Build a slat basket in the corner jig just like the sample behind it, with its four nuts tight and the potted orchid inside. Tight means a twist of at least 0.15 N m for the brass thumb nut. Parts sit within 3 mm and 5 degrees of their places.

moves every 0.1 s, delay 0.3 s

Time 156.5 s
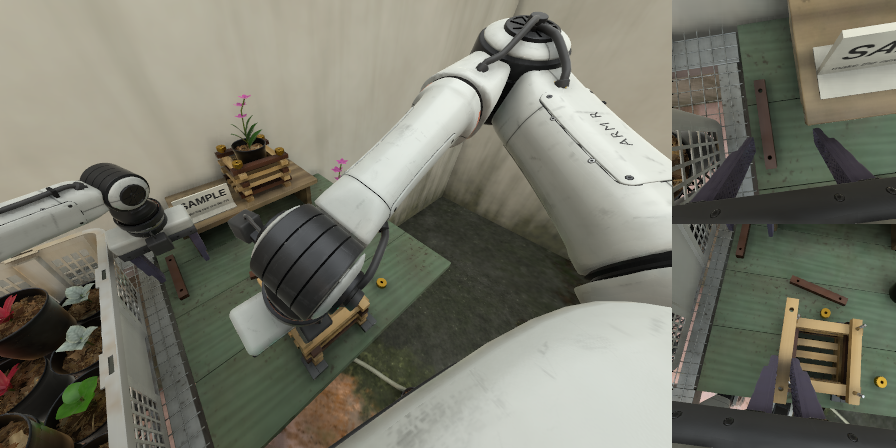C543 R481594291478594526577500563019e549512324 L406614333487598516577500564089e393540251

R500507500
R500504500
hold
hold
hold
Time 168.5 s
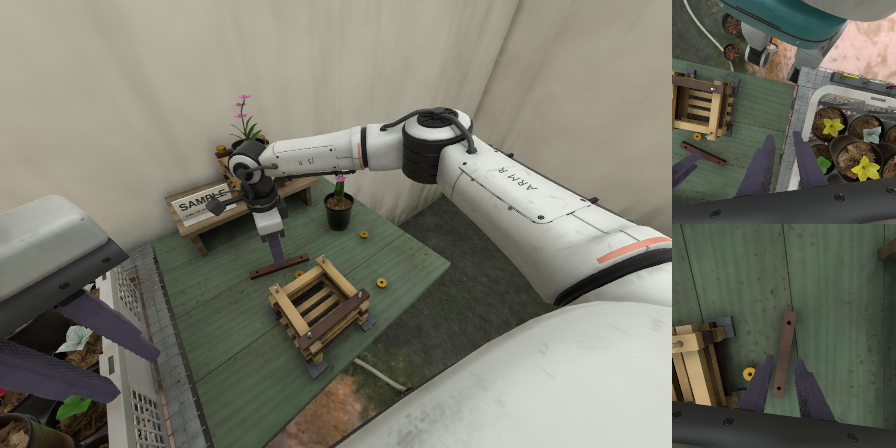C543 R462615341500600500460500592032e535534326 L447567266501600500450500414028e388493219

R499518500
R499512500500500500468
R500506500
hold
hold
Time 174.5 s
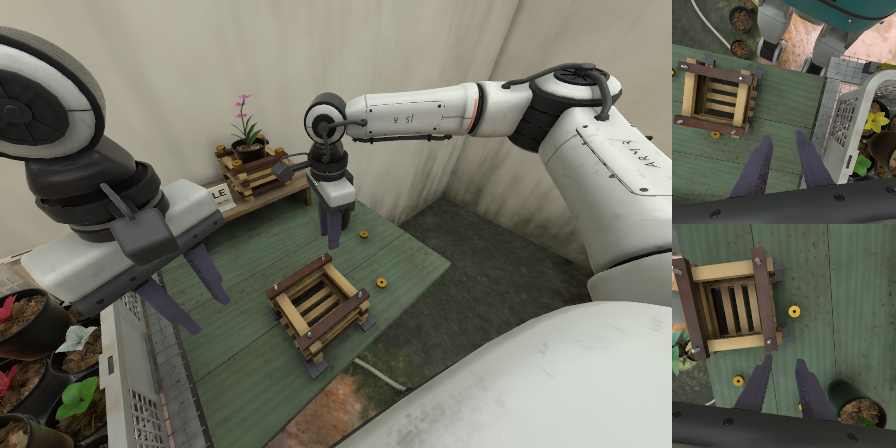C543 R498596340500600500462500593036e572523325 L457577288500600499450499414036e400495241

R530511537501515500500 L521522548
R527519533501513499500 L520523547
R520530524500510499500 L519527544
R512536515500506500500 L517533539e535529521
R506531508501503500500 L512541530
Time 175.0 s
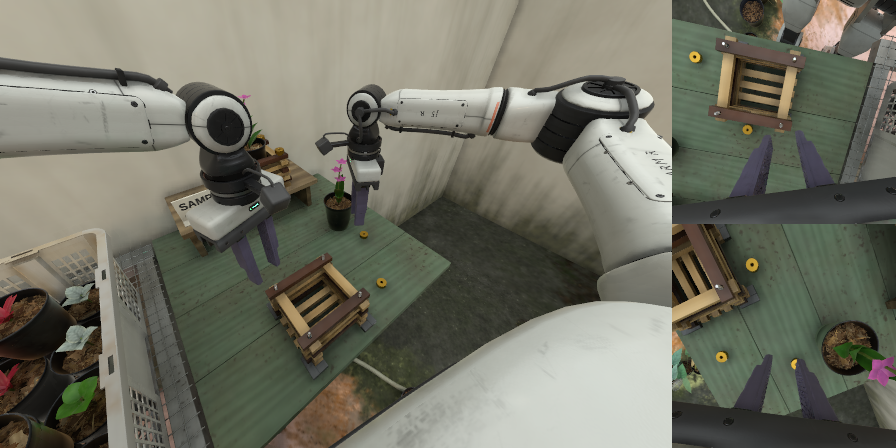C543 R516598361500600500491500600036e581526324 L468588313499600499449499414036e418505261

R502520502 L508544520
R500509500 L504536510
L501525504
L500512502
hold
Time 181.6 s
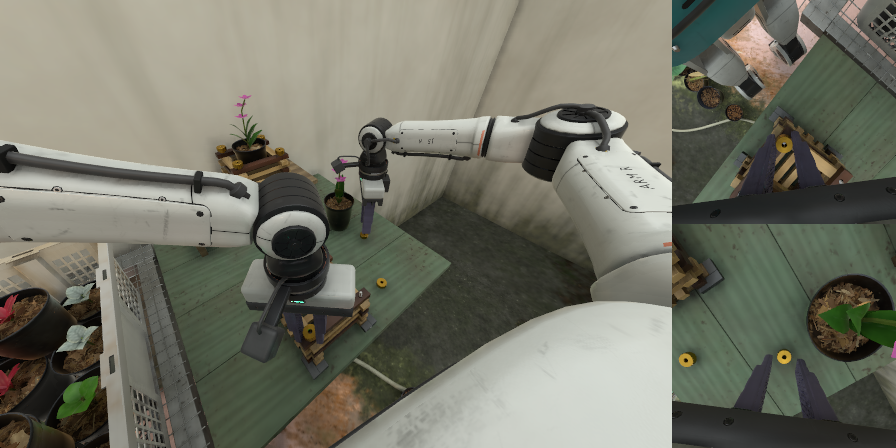C543 R522614369500600500502500600036e581533324 L489600286499600500402499518024e422510264

L503501501500559499500
L503501501500559499500e498510502
L503501501500558499500
L503501501500558499500
L503501500499559499500e499509502
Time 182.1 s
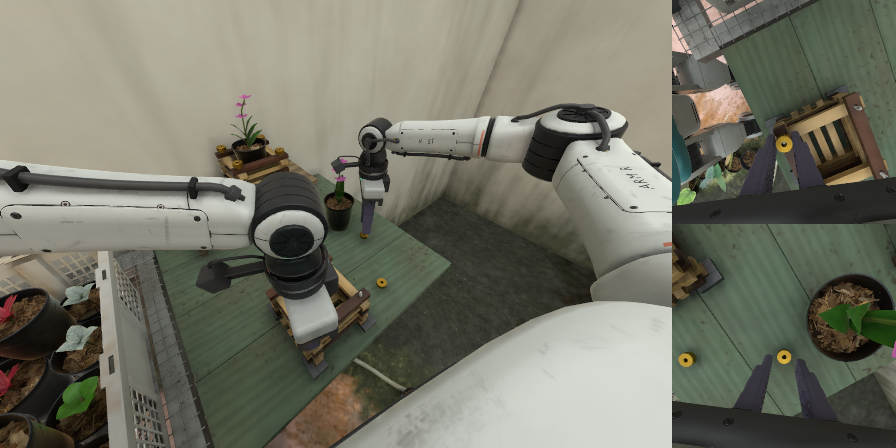C543 R522614369500600500502500600036e581533324 L489600287499600500471500596024e419516265

L503501500499559499500
L503501499499558499500
L503500499499558499500e500510502
L503500499499559499500
L502500499499559500500e500506501
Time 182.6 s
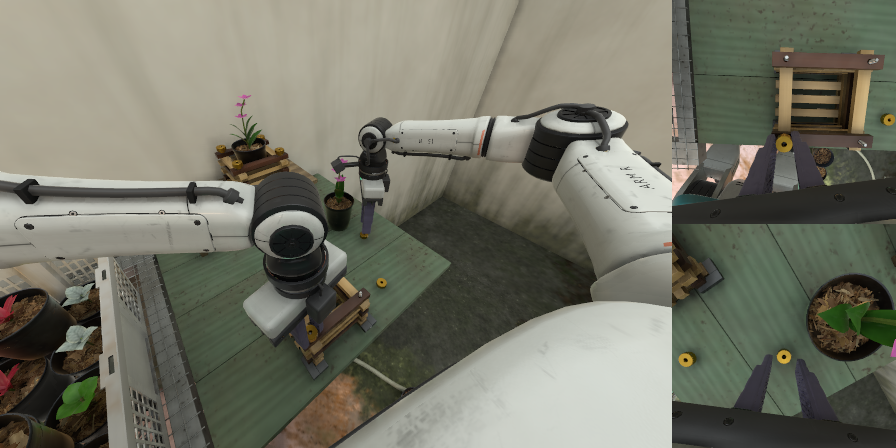C543 R522614369500600500502500600036e581533324 L489600287499600500572501569023e418521266

L502500499499558500500
L502500499499558500500
L501501499499556500515e500505501
L501501499499543500509
L500500499499526500500
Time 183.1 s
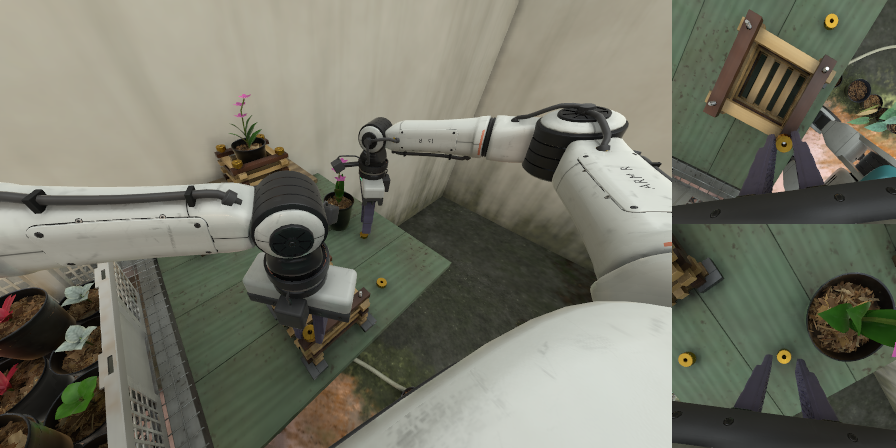C543 R522614369500600500502500600036e581533324 L489600287499600500595501467023e418525267

L500500499499507500500
L500500499500490500500
L500500500500468500500
L500500501500450500500e500493499
L500500500500442500500
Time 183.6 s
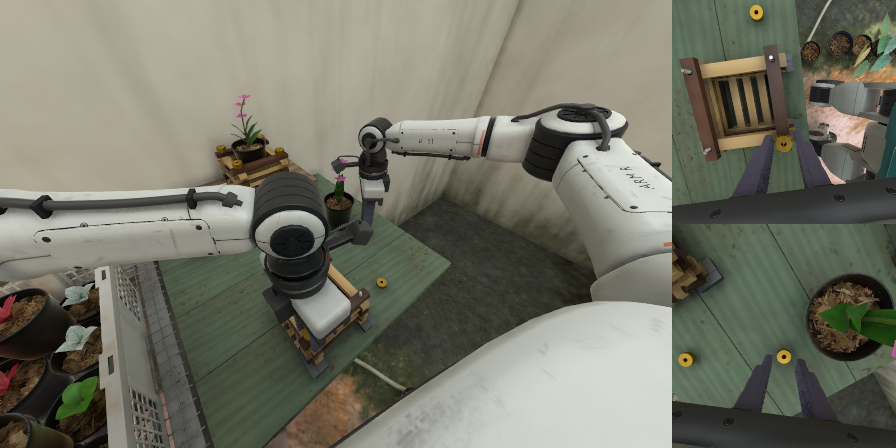C543 R522614369500600500502500600036e581533324 L489600287499600500567500425032e418527267

L500500500500441500500
L500501500500441500500e501493499
L500500500501440501500
L500499500501440501500
L500500500500441500500e501492499
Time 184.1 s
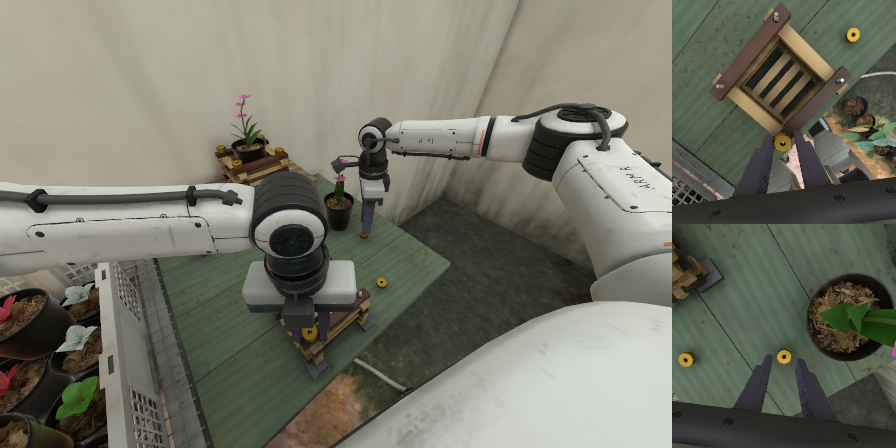C543 R522614369500600500502500600036e581533324 L489600287500600499599500512032e418525267

L500501500500441500500
L500500500500441500500
L500500500500441500500e502490498
L500500500500441500500
L500500500501441500500
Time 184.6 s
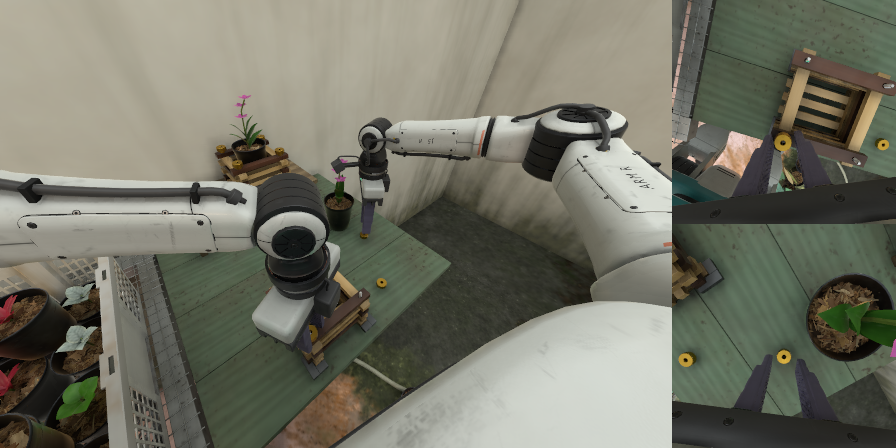C543 R522614369500600500502500600036e581533324 L490600287499600500531500595032e419520266

L500500500500441500500e503488498
L500500500500440500500
L500499500500440500500
L500500499500441500500e505487497
L500500500500441500500
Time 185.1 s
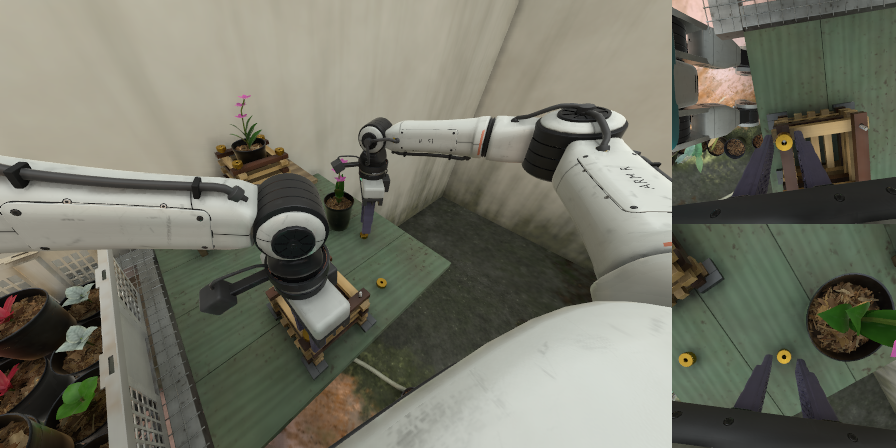C543 R522614369500600500502500600036e581533324 L490600287500600500428500569032e420515265

L500500500500441500500
L500500500500441500500e507485496
L500500500500441500500
L500499500501441500500
L500500500501441500500e510483494
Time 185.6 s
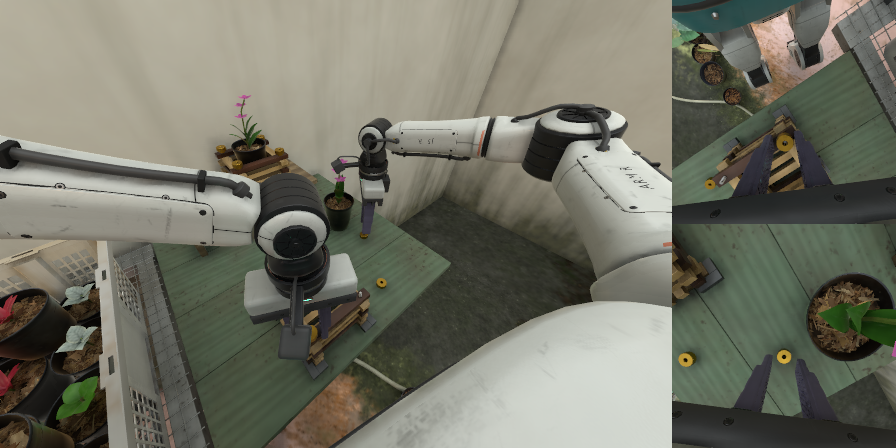C543 R522614369500600500502500600036e581533324 L489600287500600500406500465032e423508264

L500500500500445500468
L500500500500463500500
L500500500500483500500
L500500500500494500500
hold
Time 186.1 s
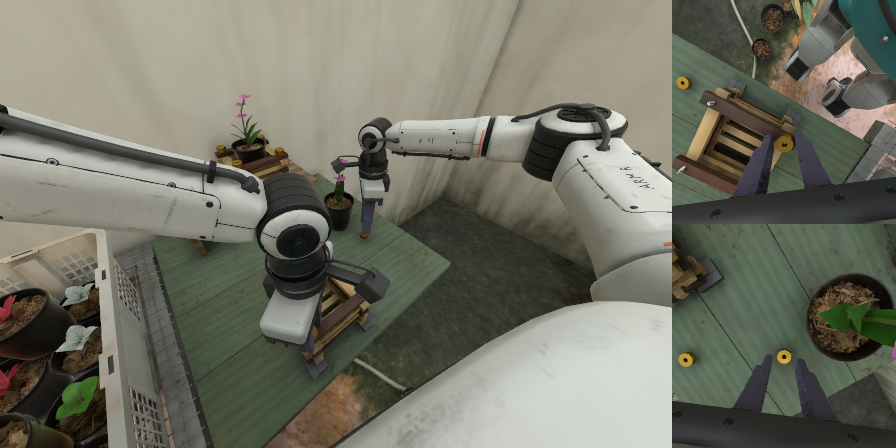C543 R522614369500600500502500600036e581533324 L489600287499600500484500401032e428499261

hold
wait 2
L500500500500525500500
L500500500500550500500e491512504
L500500500500559499500
L500500501499559500500
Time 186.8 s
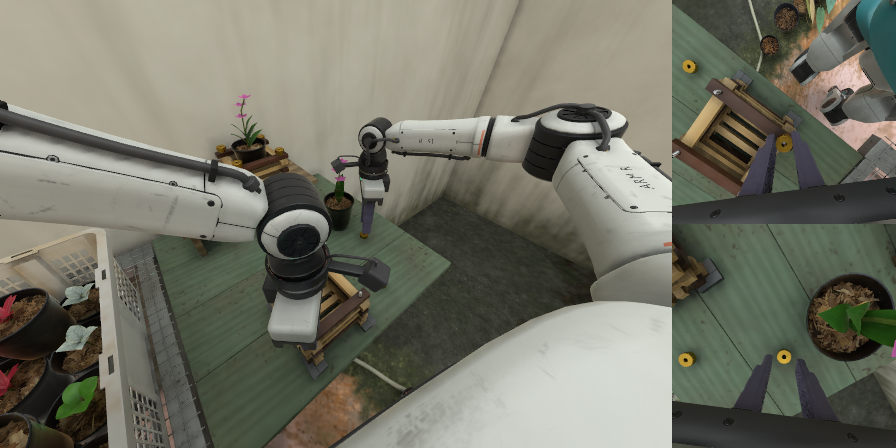C543 R522614369500600500502500600036e581533324 L489600287499600500494500400024e428498261

L501500501499559500500e493515505
L501500501500559500500
L501500501500559499500
L501500501499560499500e494514503
L501500501500560500500
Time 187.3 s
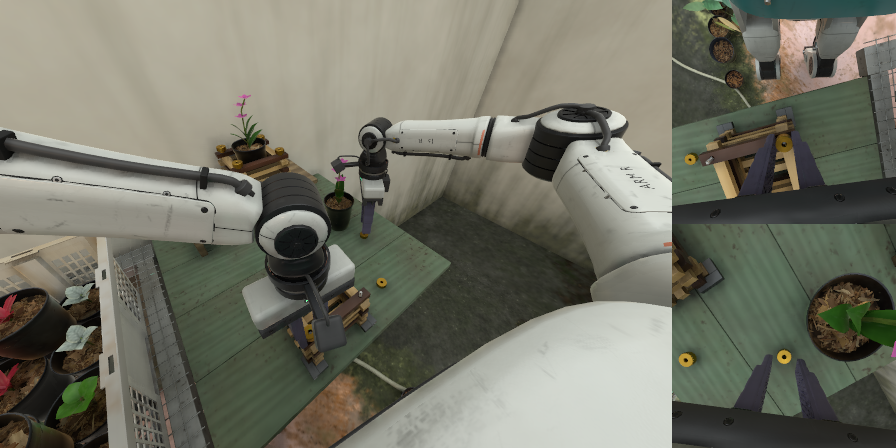C543 R522614369500600500502500600036e581533324 L489600287499600500411499455024e424506263

L502500501500559500500
L502501501500559499500e497512503
L502501501500559499500
L502500501500559499500
L503500500500559499500e499509502
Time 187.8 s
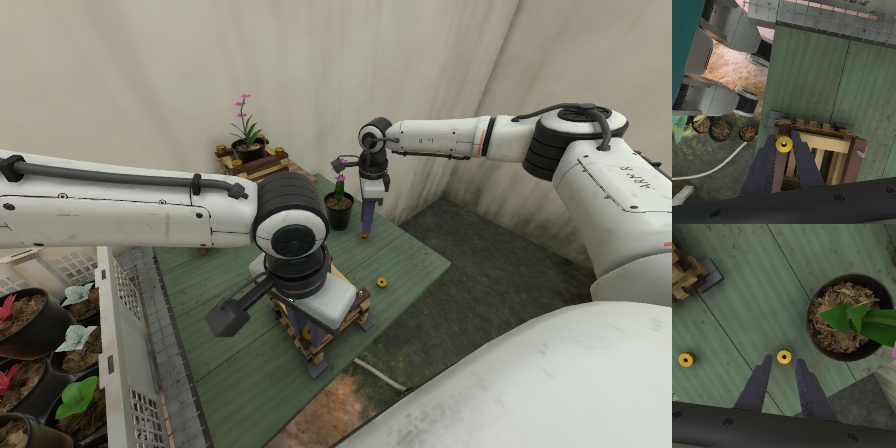C543 R522614369500600500502500600036e581533324 L489600287499600500421499561024e420514265

L503500500499560499500
L503500500499560499500
L502501500499559499500e498508501
L502501499499559499500
L502500499500560499500
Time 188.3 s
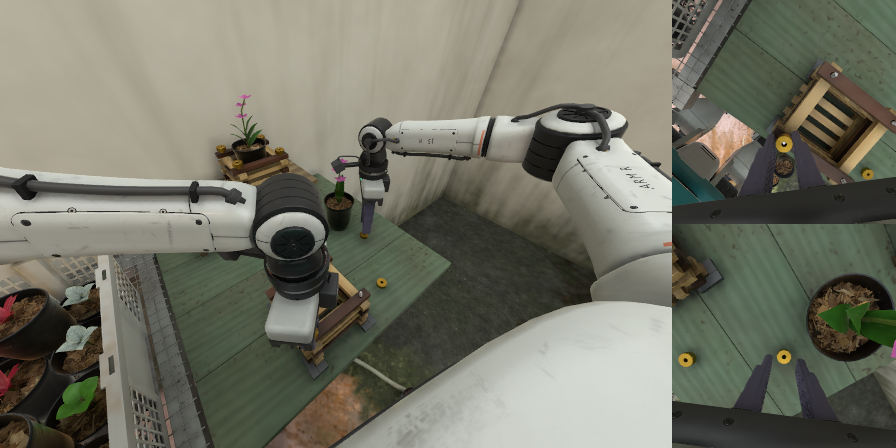C543 R522614369500600500502500600036e581533324 L489600287499600500521500598024e419520266

L502500499500560500500e499507501
L502500499499559500500
L502500499499559500500e500505501
L501500499499560500500
L501500499499557500514
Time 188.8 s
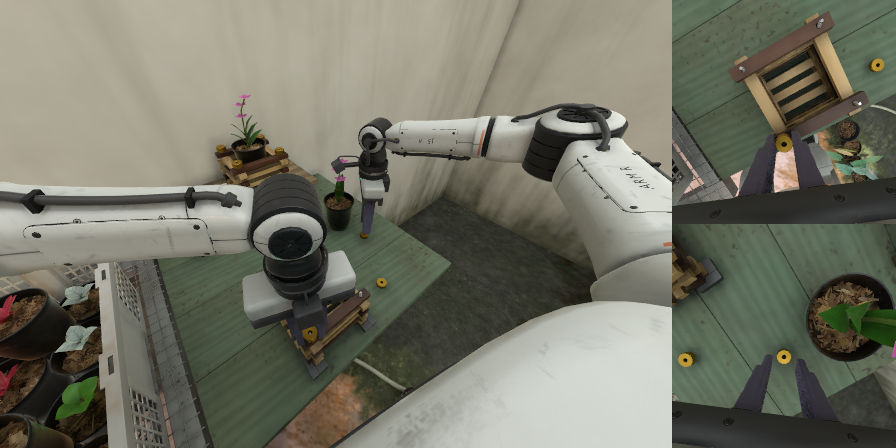C543 R522614369500600500502500600036e581533324 L489600287500600500597500523024e418524266

L501500499500543500508
L501500499500526500500
L500500500499507500500e501497500
L500500500500490500500
L500500500500468500500
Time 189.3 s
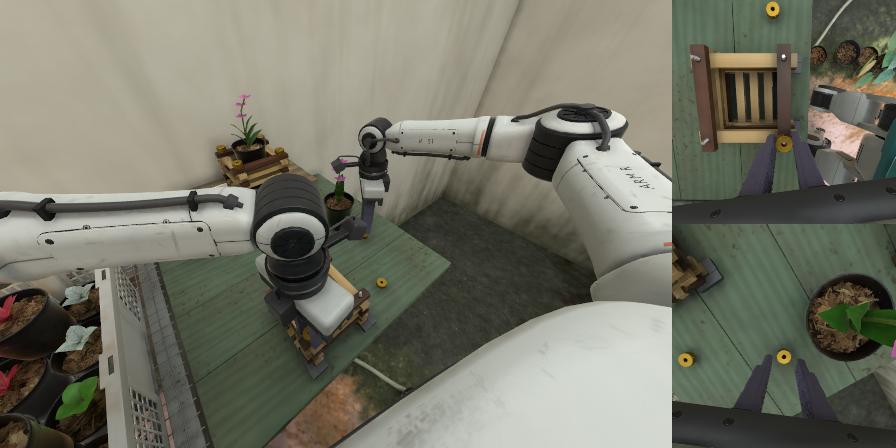C543 R522614369500600500502500600036e581533324 L489600287499600500570501429027e417528267

L500500500500450500500
L500500500500442500500e500493499
L500500500500441500500
L500500500501441500500
L499500500501440500500e502492499
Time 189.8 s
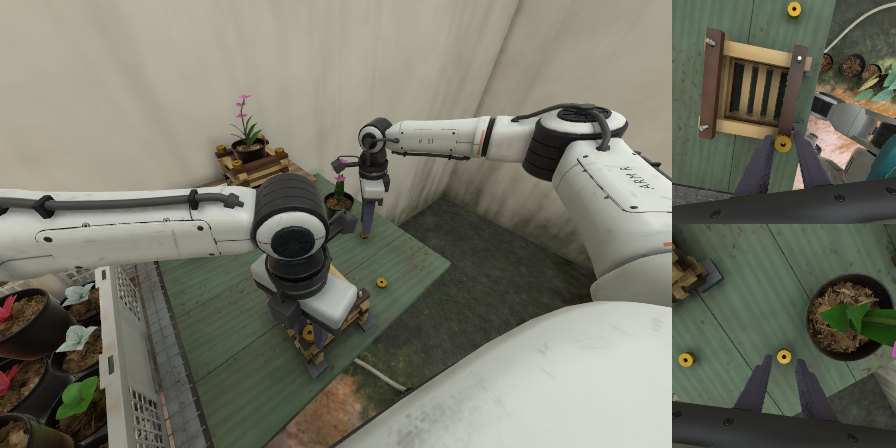C543 R522614369500600500502500600036e581533324 L490600287500600500591500458032e418527267

L500500500500440500500
L500500500500441500500
L500500500500441500500e503491499
L500500500500441500500
L500499500500441500500
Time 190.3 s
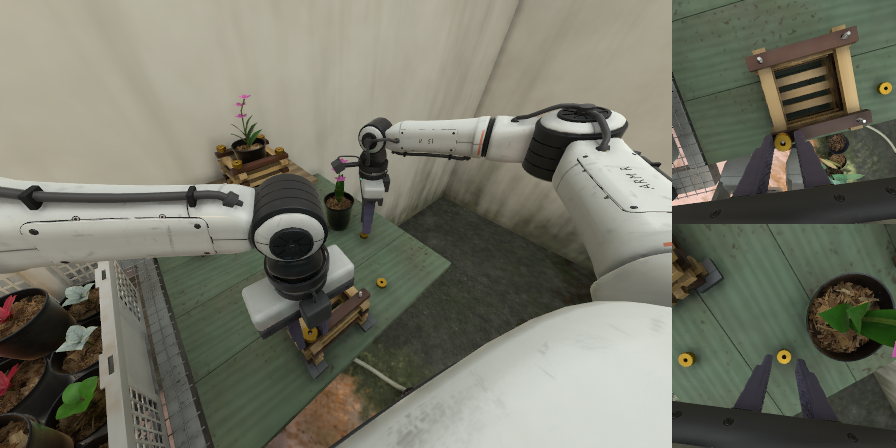C543 R522614369500600500502500600036e581533324 L490600287500600500577500564032e418523266

L500500499500441500500e504490499
L500500500500441500500
L500500500500441500500e504488498
L500500500500441500500
L500500500500441500500
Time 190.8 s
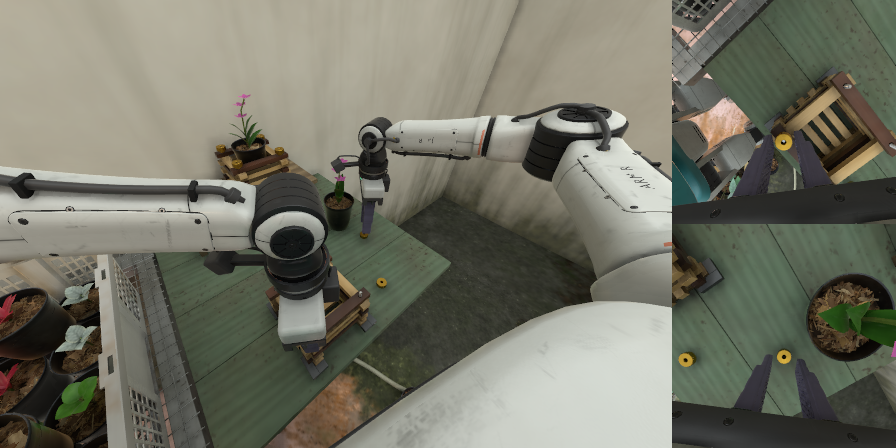C543 R522614369500600500502500600036e581533324 L490600287500600500476500597032e419518266

L500500500500440500500e504487497
L500500500500440500500
L500500500500441500500
L500500500500441500500e506485496
L500500500500441500500
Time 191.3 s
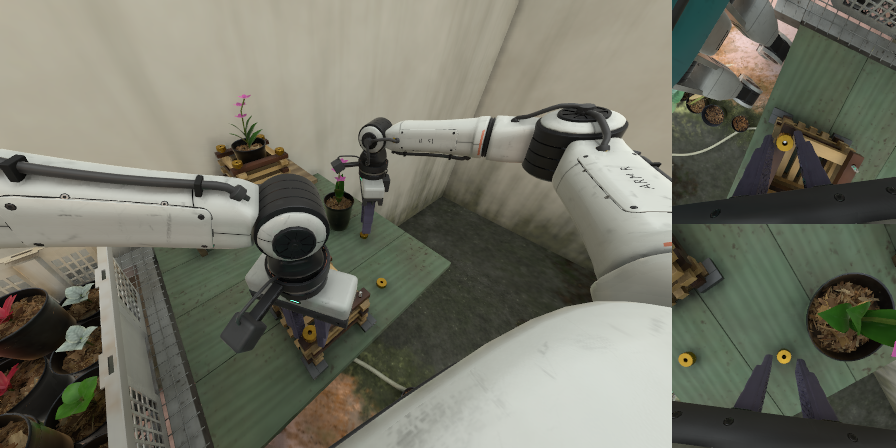C543 R522614369500600500502500600036e581533324 L490600287500600500402500520032e421511264

L500499500501441500500
L500500500501441500500e508484495
L500500500500445500468
L500500500500463500500
L500500500500483500500
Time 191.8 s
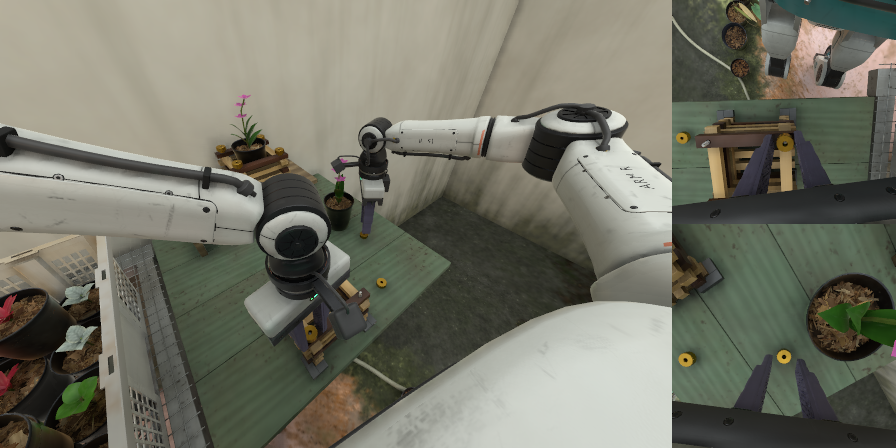C543 R522614369500600500502500600036e581533324 L489600287499600500439500420032e425504263

L500500500500494500500
hold
hold
hold
hold
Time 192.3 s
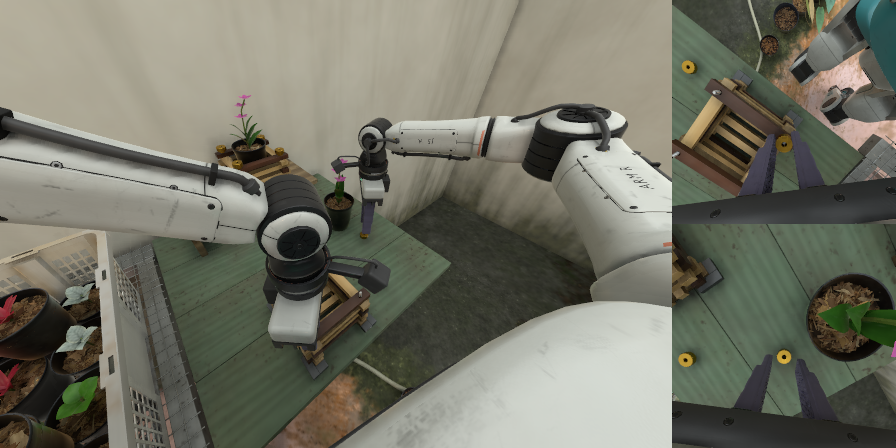C543 R522614369500600500502500600036e581533324 L490600287499600500494500400024e428500261

L500500500500525500500e496505501
L500500500500550499500
L500500501500559499500e490516505
L500500501500559500500
L501500501500559500500
L501500501499559500500e494515504
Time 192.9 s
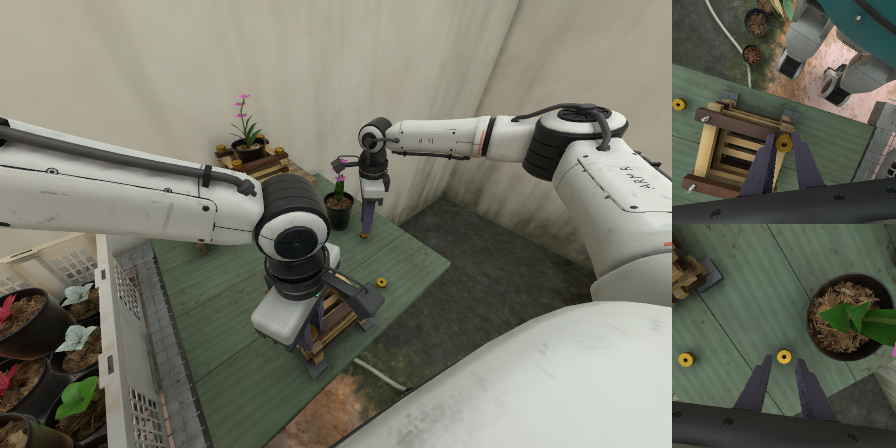C543 R522614369500600500502500600036e581533324 L489600287500600500448500414023e426502262

L501500501499560500500
L501500501500560500500e495513503
L501501501500559499500
L502501501500559499500e497512503
L502500501500559500500
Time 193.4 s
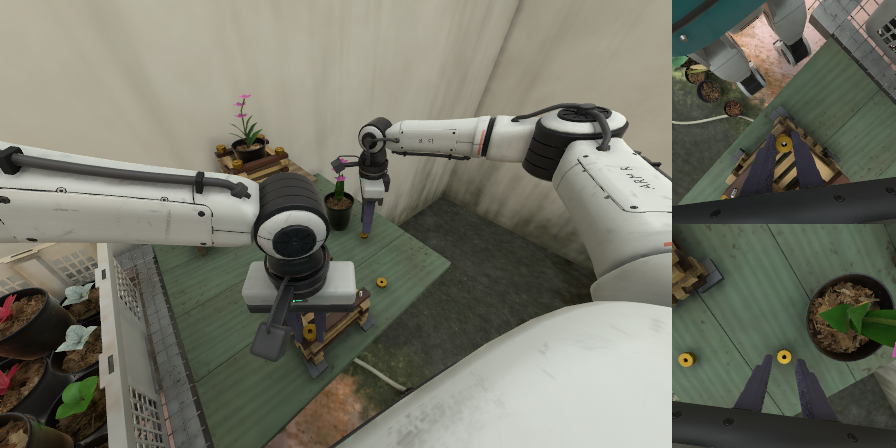C543 R522614369500600500502500600036e581533324 L489600287499600500401499510023e422510264

L502500500500559500500
L502500500500560499500e498510502
L502501500500560499500
L502500500499559500500
L503500500499559500500e500508502
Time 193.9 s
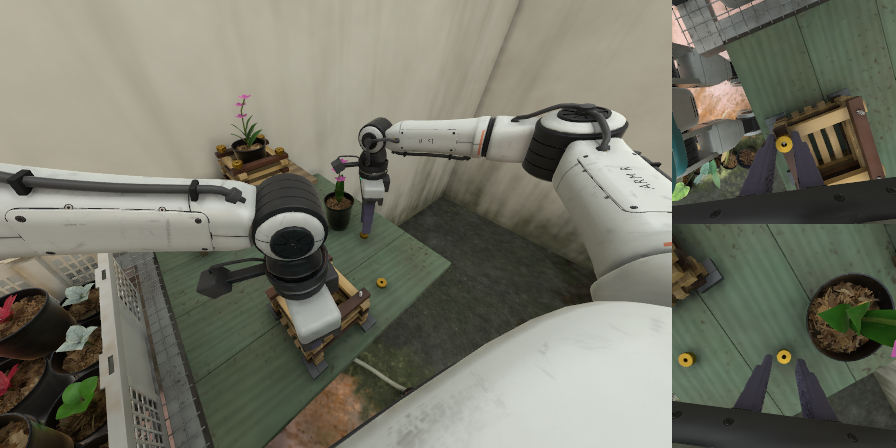C543 R522614369500600500502500600036e581533324 L489600287499600500466500594023e419517266

L502501500499560500500
L502501499500560499500
L502501499499559499500e500506501
L502500499499559500500
L502500499500560500500
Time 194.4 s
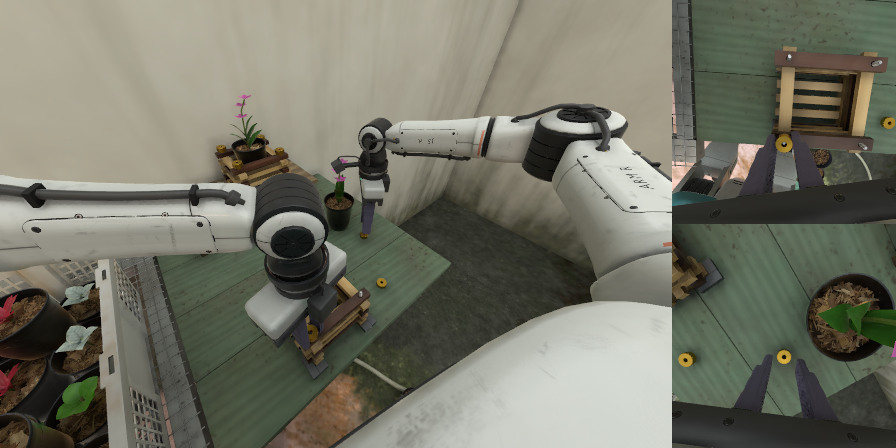C543 R522614369500600500502500600036e581533324 L489600287499600500570501571023e418522266

L502500499500560500500
L501500499499559500500e501504501
L501500499499556500514
L501500499500543500509
L501500499500527500500
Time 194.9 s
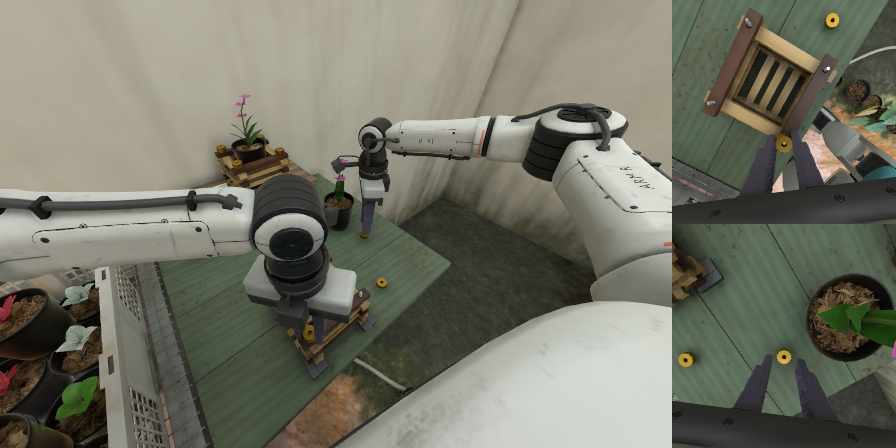C543 R522614369500600500502500600036e581533324 L489600287500600500595500468023e417527267

L501500499500508500500
L500500500500490500500
L499500500500467500500e499495499
L499500500500449500500
L500500500500442500500e500493499
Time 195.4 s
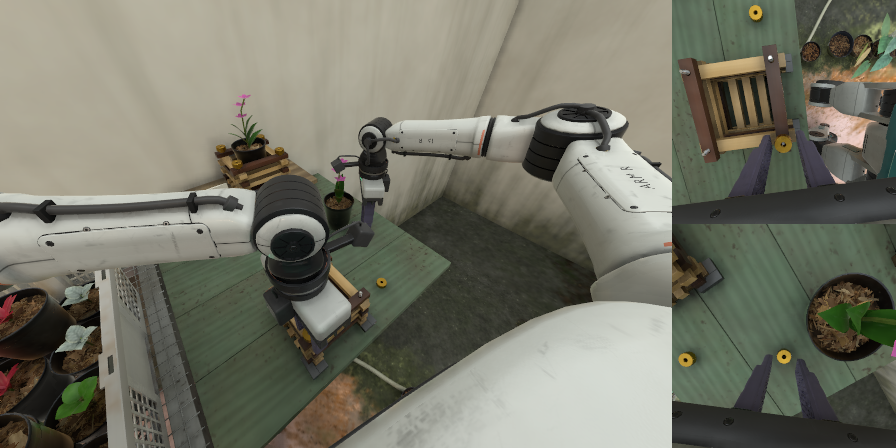C543 R522614369500600500502500600036e581533324 L490600287500600500566500425035e417528267

L500500500500441500500
L500500500500441500500
L500500500500441500500e501492499
L500500500500441500500
L501499500500441500500
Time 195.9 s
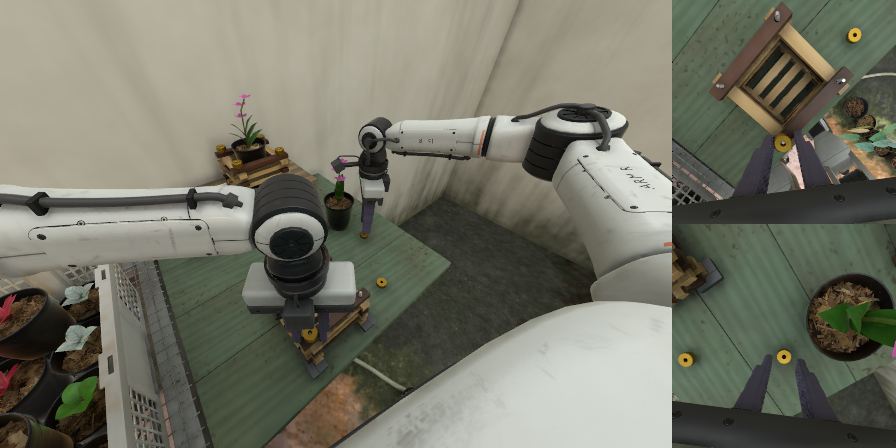C543 R522614369500600500502500600036e581533324 L489600287500600500599500513032e418525267

L500500500500441501500e502490499
L500500500500441501500
L500500500500441500500
L500500500500440500500e501490498
L500500500500440500500
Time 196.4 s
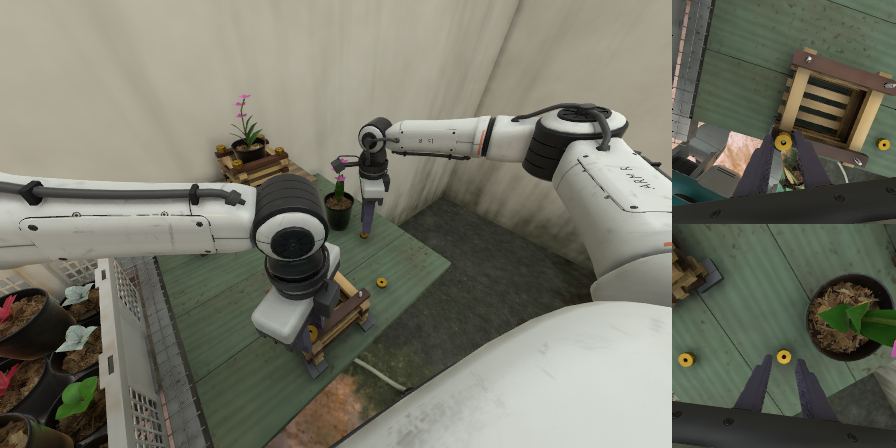C543 R522614369500600500502500600036e581533324 L489600287500600500532500595032e418521266

L500500500501441500500
L500500500500441500500e503489498
L500500500500441500500
L500500500500441500500
L500500500500441500500e505487497
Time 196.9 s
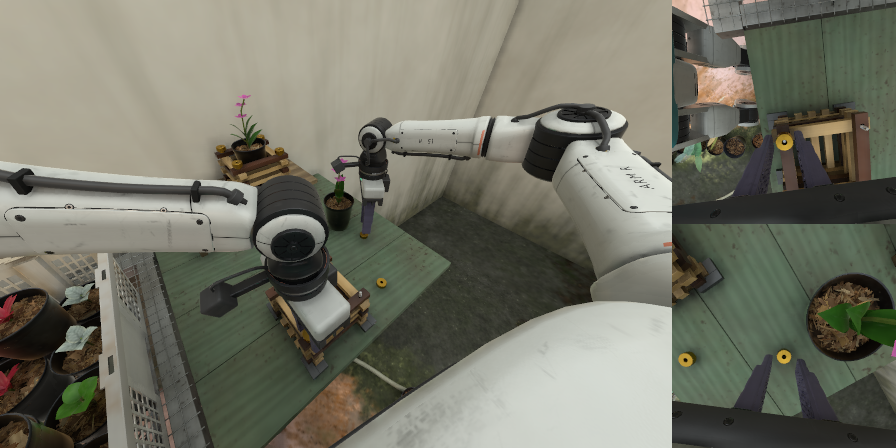C543 R522614369500600500502500600036e581533324 L489601287500600500428500569032e419516265

L500500500500441500500
L500500500500441500500
L500500500500441500500e507485496
L500500500500441500500
L500499500501441500500
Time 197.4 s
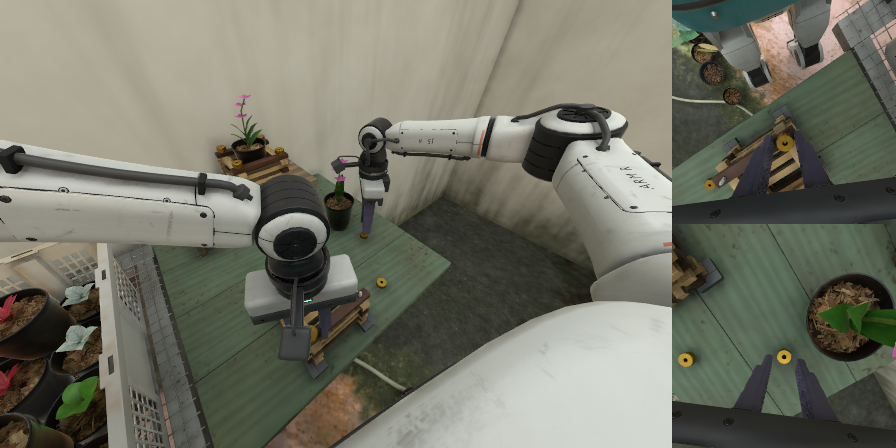C543 R522614369500600500502500600036e581533324 L489601287500600500406499465032e422509264

L500499500501444500468e509484495
L500500500500463500500
L500500500500483500500
hold
L500500500500499500500
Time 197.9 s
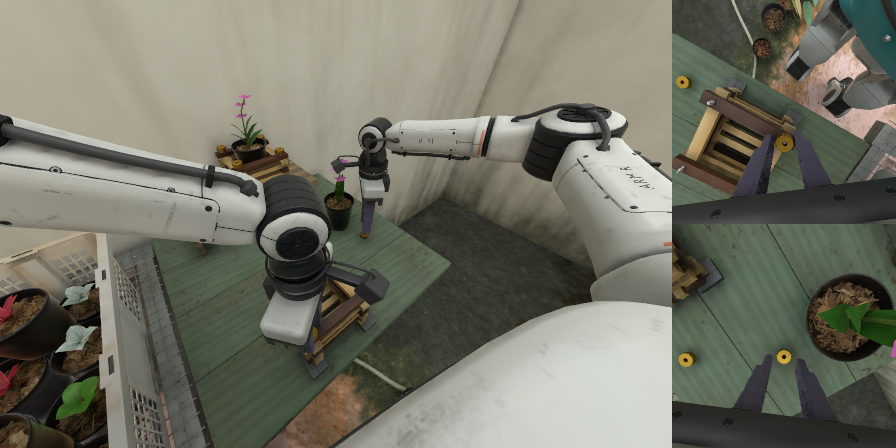C543 R522614369500600500502500600036e581533324 L489600287499600500485500401032e427501262

hold
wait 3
L500500500500525500500
L500500500500550499500e491514504
L500500500499559499500
L500500501499559500500
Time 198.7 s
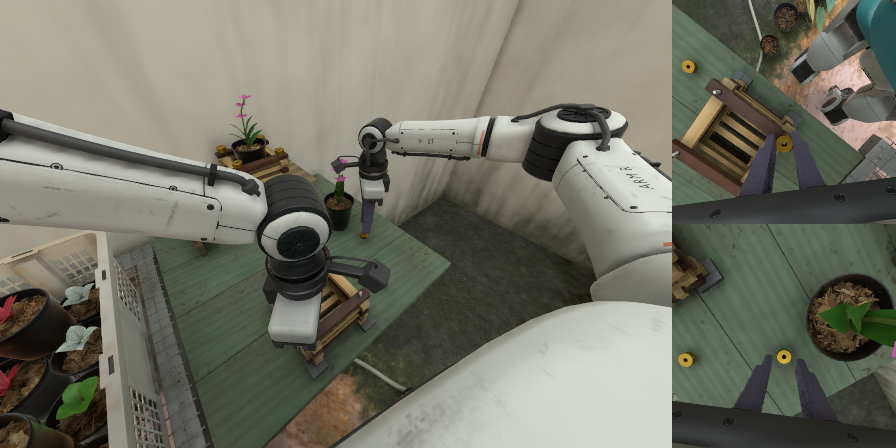C543 R522614369500600500502500600036e581533324 L489600287499600500493500400024e427500261

L500500501500559500500e494514504
L501501501500559500500
L501501501500559500500
L501501501499559500500e496512503
L502501501499559500500
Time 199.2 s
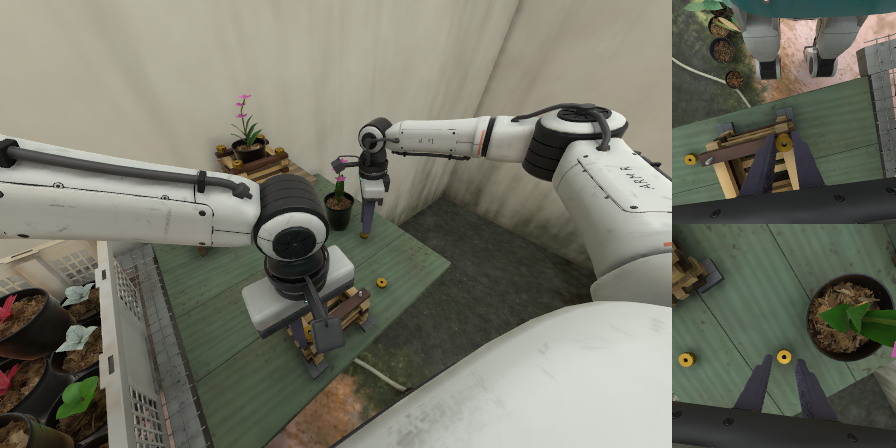C543 R522614369500600500502500600036e581533324 L489600287500600500410500456024e422508264

L502500501500559500500
L502500501500560499500e497510502
L503501501500560499500
L503501501500559499500
L503500501500559499500e499509502
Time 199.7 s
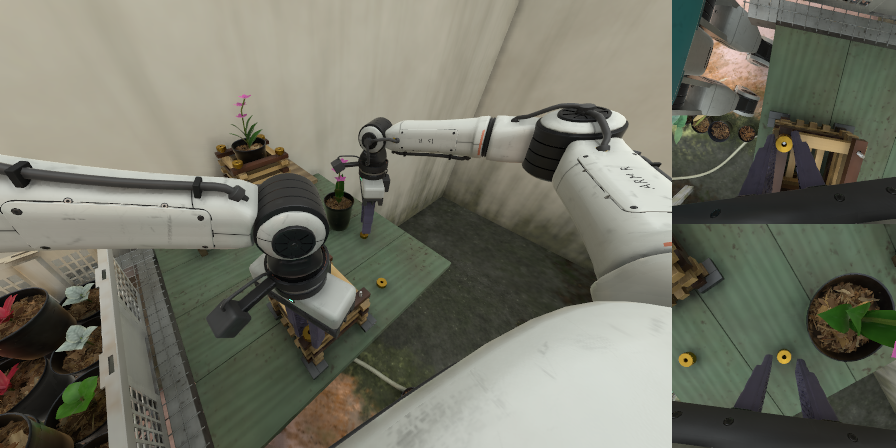C543 R522614369500600500502500600036e581533324 L489600287499600500421499561024e420515265

L503500501500559499500
L503501500500559499500
L503501500499560499500e498508501
L503500500499560499500
L502500500499559499500
